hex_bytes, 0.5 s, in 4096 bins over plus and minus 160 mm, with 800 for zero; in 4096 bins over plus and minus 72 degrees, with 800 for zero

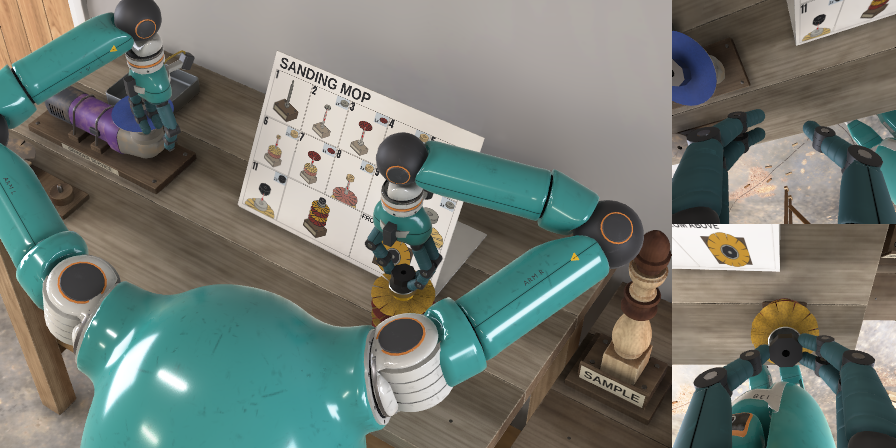R 60 1281 1134, 1 100 0, 86 -1 -52, 28, tips 0 -22 145, 12 23 146, -12 24 147. L -338 1240 1423, 0 100 0, 59 0 -81, 42, tips 0 30 145, 12 -29 146, -12 -29 147. Base. Camera 1468, -2 72 69, 100 3 0

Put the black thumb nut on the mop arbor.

80280F806801804B2AE4C800800800800800800800800800800800800800800800AA2800800800800800800800800800800800800
